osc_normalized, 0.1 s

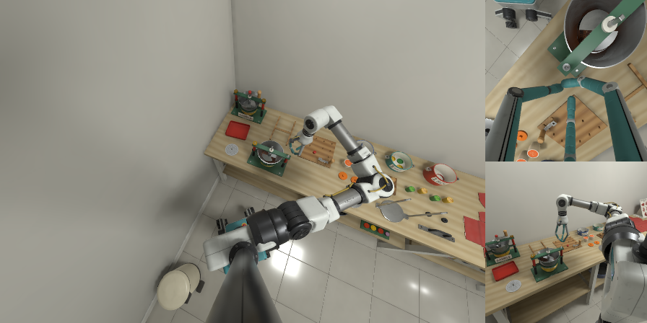R 367 -470 1024, 0 1 -100, 89 -46 0, 18, tips 0 -12 200, 12 -10 195, -9 16 200. Camera 46 -30 1892, 38 -12 -92, -32 -95 0

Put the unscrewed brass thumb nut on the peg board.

[0.000, -0.059, -0.046, -0.003, 0.000, -0.159, 0.81, 0.000, 0.000, 0.000, 0.003, 0.015, 0.005, 0.000, 0.000, 0.000]
